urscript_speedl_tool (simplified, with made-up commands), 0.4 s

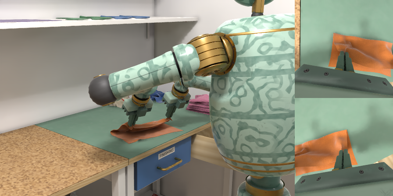R 96 444 1484, -28 87 41, 83 0 56, 2. L -64 447 1373, -28 87 41, 83 0 56, 2. Base. Camera 1312, 0 24 97, 100 0 0

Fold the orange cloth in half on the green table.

right: speedl(in_tool([-0.078, -0.001, 0.015, 0.00, 0.00, 0.00]), a=5)
right: rq_move(247)
left: speedl(in_tool([-0.077, 0.001, 0.015, 0.00, 0.00, 0.00]), a=5)
left: rq_move(246)
set_base([0.000, 0.000, 0.000])
